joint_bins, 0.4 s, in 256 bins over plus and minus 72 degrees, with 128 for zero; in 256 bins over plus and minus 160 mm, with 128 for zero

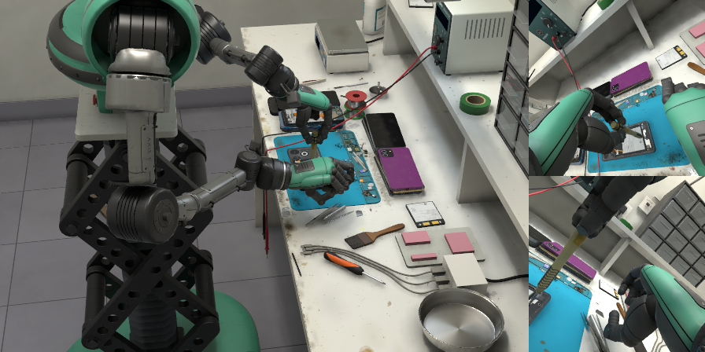R joints -7 32 -49 108 112 50 -86, 399 -94 815, 62 1 -79, 79 2 62, 16, tips 17 25 106, 17 68 107, 6 44 74, -10 41 66, -21 39 60. L joints 26 18 -66 118 -10 -106 78, 354 5 894, 1 3 -100, -96 -28 -2, 5, tips 15 -38 124, 24 -57 125, 6 -58 125, -10 -43 56, -22 -42 51. Torso joints 340. Base. Camera 75 -1509 1888, 9 81 -58, 99 -12 -1

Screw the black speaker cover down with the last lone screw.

128 128 128 128 128 128 128 42 128 128 128 128 128 128 128 128 128 128 128 128 128 128 128 128 128 128 128 128 128 128 0 128 128 128 128 128 128 128 128 128 128 128 128 128 128 128 128 128 128 128
